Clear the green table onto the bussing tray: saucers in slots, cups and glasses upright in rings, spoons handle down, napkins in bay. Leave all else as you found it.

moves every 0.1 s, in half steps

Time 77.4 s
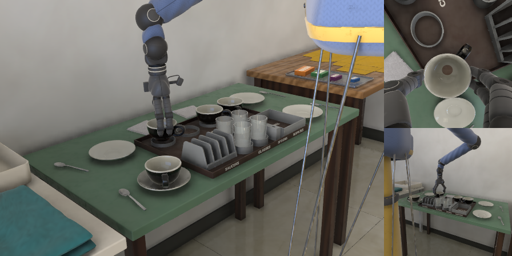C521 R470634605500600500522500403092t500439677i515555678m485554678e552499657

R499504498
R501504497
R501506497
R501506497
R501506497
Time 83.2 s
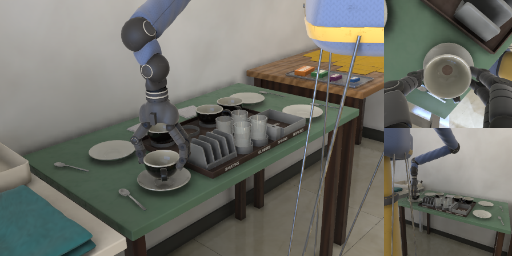C521 R474632535500600500596500471092t500439677i515553678m485554678e510507628

R507432544e524448545
R514432573e547442563
R521440594e569446573
R522450604e582450575
R522460606e589456571
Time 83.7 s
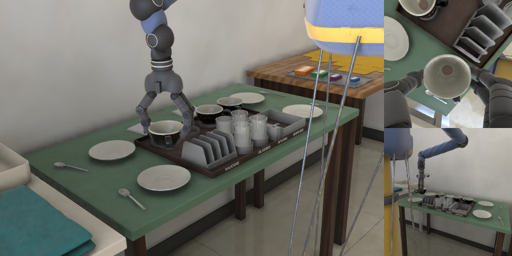C521 R478616556500600500596500471092t500439676i515553678m485554678e524492645

R521468609e593462565
R522476611e596464560
R524482612e596466554
R524488612e596474546
R522496612e595474542
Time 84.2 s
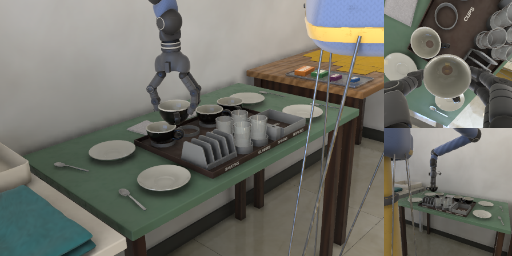C521 R484611586500600500596500471092t500439676i515553678m485554678e550483660

R522506612e588480534
R524514610e582486527
R522526606500502500500e571494520
R520540598e559504513
R517560583e540516507
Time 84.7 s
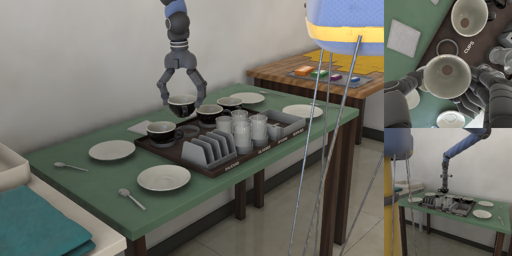C521 R489618616501600500596499471092t500439676i515553678m485554678e570480666

R513574561e519522500
R509566535
R506546513
R502522499
hold
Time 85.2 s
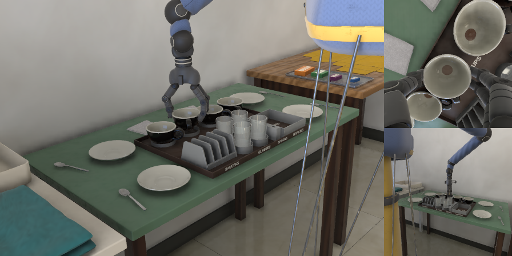C521 R491634626501600500596499471092t500439676i515553678m485554678e571485666

hold
hold
hold
hold
R499498498
R499502496
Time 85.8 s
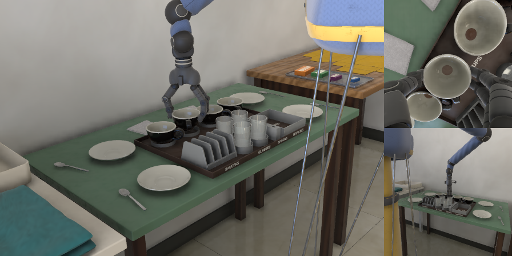C521 R491634626500600500596500471092t500439676i515553678m485554678e571486666

R498504494
R501506496
R501506497
R501506497
R501506497
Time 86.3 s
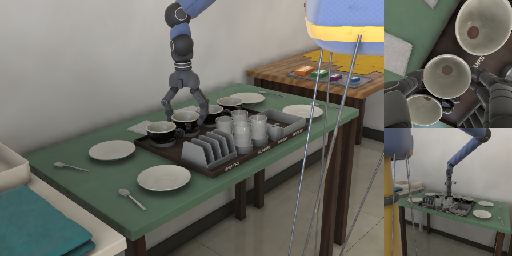C521 R491637625500600500596500471092t500439676i515553678m485554678e570487665

R501506497
R501506497
R501494497
hold
hold
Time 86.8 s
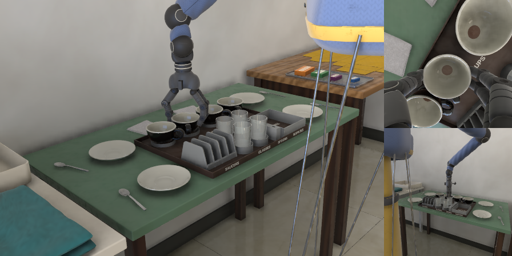C521 R491638625500600500596500471092t500438676i515553678m485554678e569488665

hold
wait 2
Ri500491500m500491500
Rt500505500i500496500m500496500
R501494497t500499500i500501500m500501500
R501490497t500498500i500501500m500501500
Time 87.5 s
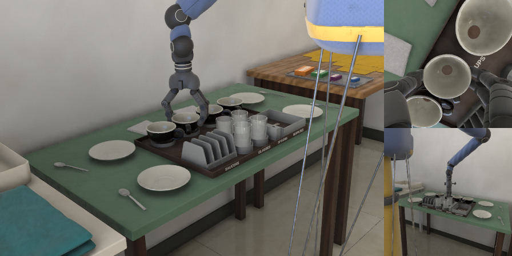C521 R491637625500600500596500471095t500437676i515554678m485555678e570488665

R501480497t500497500i500503500m500503500
R501472497t500496500i500504500m500503500
R503470497t500495500i500510500m500508500
R501474497
R499484498t500499500i500505500m500505500
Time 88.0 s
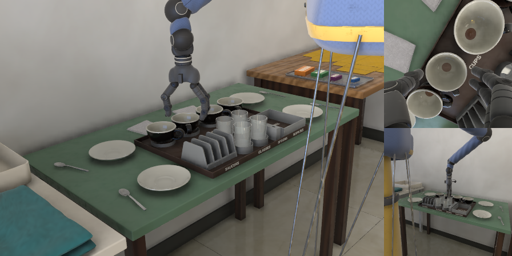C521 R491631625500600500596500471109t500431676i515564678m485563678e572485666

R501492497t500503500
hold
hold
R483488507500504500500t500506500i500496500m500496500
R464480518500508500500t500513500i500488500m500488500
R445474525500514500500i500488500
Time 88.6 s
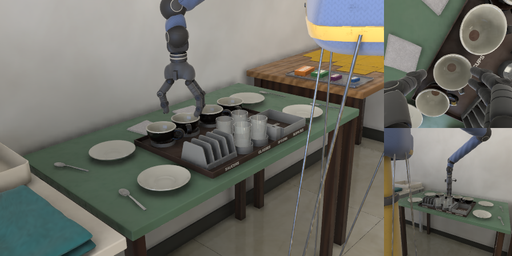C521 R485629628500600500594500467092t500442676i515557678m485557678e570485666

R434472531500516500500i500488500m500488500
R432474536500518500500t500504500i500488500m500488500e453492489
R427478535500520500500t500503500i500488500m500488500e452496488
R427486535502520499500t500506500i500488500m500488500e449510482
R429498535503518501500t500512500i500488500m500488500e444512480
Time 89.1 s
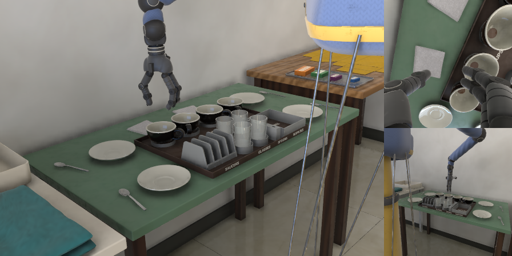C521 R466625639501600499587499450067t500451676i515540678m485540678e558484663

R431514534503518501500t500512500i500495500m500495500e442518476
R438530530503516501500t500512500i500495500m500495500
R453550523501512502500t500501500
R467564516501508502500t500503499i500493499m500493499
R486560509t500501500i500499500m500499500
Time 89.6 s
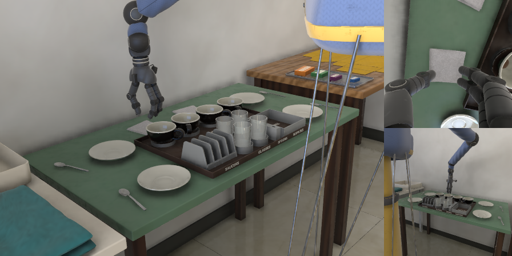C521 R452638646500600499581499441048t500461676i515532678m485532678e544492656

R494544502503502501500t500506499i500497499m500497499
R501522497t500502500i500501500m500501500
Ri500499500m500499500
Rt500504499i500496499m500496499
Rt500500501i500500501m500501500
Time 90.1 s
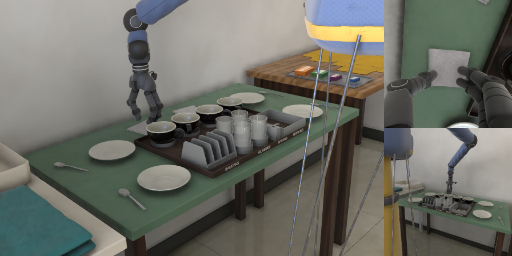C521 R451642646500600500580500440041t500466675i515530677m485529677e542495654

R502498499t500503500i500498500m500498500
R503502501500504500500t500499501i500503501m500503501
R501504502500508500500
R501506502
R502506499
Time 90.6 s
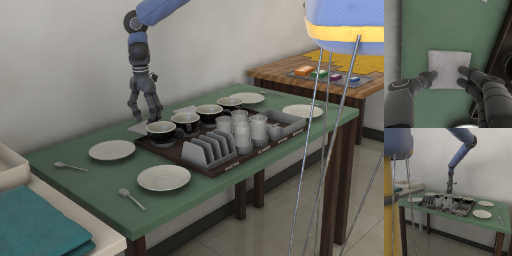C521 R451644647500600500578500437043t500466676i515532678m485532678e542496653

R501506497
R501506497
R501506497
R501508497
R501508497
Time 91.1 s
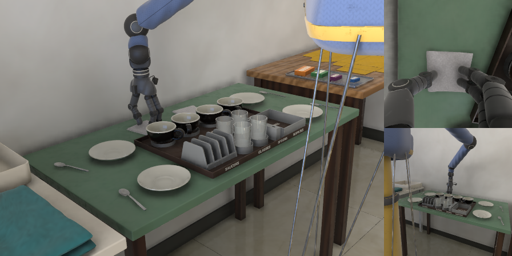C521 R451647647500600500578500437044t500466676i515532678m485532678e541498652

R501508497
R501508497
R501496497
hold
hold
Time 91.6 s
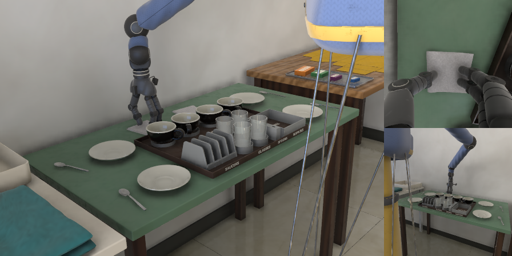C521 R451647647500600500578500437044t500466676i515533678m485532678e541499652

hold
hold
hold
Rt500504500i500495500m500495500
R501498496
R501500496t500504500i500495500m500495500
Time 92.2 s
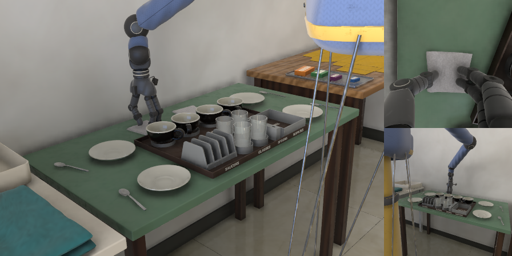C521 R451647647500600500578500437037t500469676i515529678m485529678e541499652

R501500497t500504500i500495500m500495500
Rt500504500i500495500m500495500
R501502497t500504500i500495500m500495500
Rt500504500i500495500m500495500
Rt500504500i500495500m500495500
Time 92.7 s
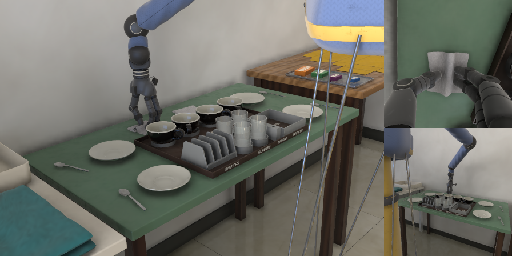C521 R451647647500600500578500437025t500474676i515522678m485522678e541499652

Rt500504500i500495500m500495500
Rt500504500i500495500m500495500
Rt500504500i500495500m500496500
Ri500496500m500496500
Rt500504500i500496500m500496500
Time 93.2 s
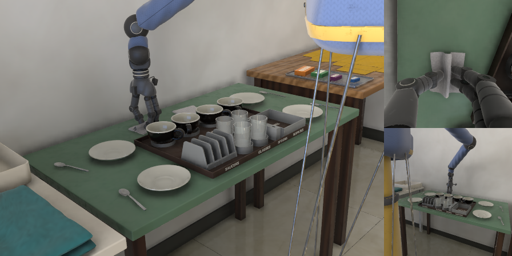C521 R451647647500600500578500437014t500479676i515516678m485516678e541499652

Ri500496500m500496500
Rt500503500i500496500m500496500
Rt500503501i500496501m500496501
Rt500503501i500496501m500496501
Rt500504500i500495500m500496500
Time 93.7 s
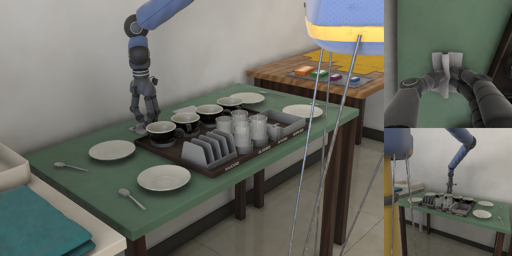C521 R451647647500600500578500437004t500483677i515510679m485510678e541499652

Rt500505500i500494500m500494500
Rt500505500i500494500m500494500
Rt500500499i500494500
Rt500505498i500495498m500496498
R504502499t500515494i500488494m500490495
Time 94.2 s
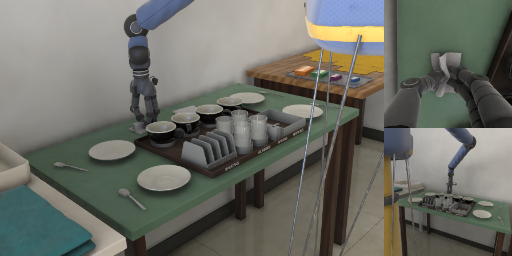C521 R451647647500600500578500437000t500484677i515506679m485505678e541499652

Rt500524490i500482491m500484492
Rt500525488i500481491m500482491
Ri500482491
hold
hold
R501480497
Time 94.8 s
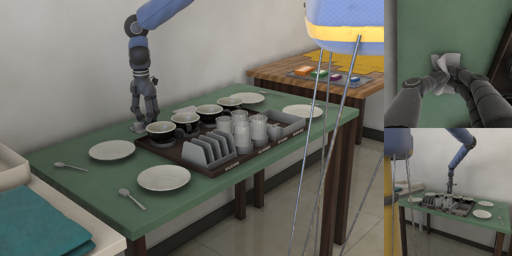C521 R451647647500600500578500437000t500487676i515505678m485505678e541499652

R501464497
R501452497
R505446496
R511436496500502500500
R525428492
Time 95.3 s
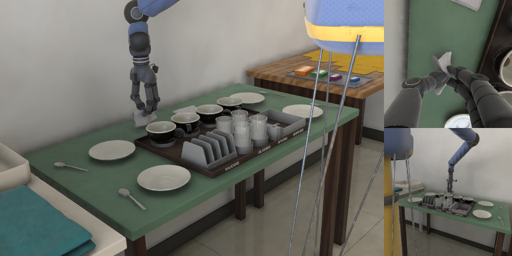C521 R453633647500600500577500437000t500488676i515505678m485505678e546492656

R553422490500502500500
R585424482
R602434479500502500500e591462537
R610446476499504498500e589464531
R614458475e592472526
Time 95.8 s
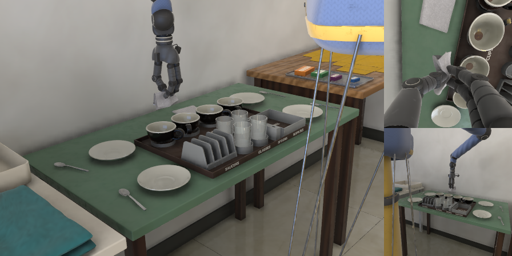C521 R477616642499600501576501435000t500488676i515505678m485505678e568481666

R614464475499504498500e599478522
R618470474499504498500e598474518
R620474474497504499500
R622480475497504499500
R622484475499504498500
